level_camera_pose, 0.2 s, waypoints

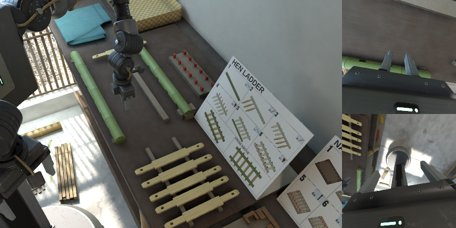R -295 669 388, 0 100 0, -48 0 -88, 110. L -176 1023 991, 0 100 0, 46 0 -89, 32. Base. Camera 1092, 0 74 67, 100 0 0
R426667347500600500452500412110 L456756498500600500546500411032 B500500500

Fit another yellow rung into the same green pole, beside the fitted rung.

L461756484499600500545500411032
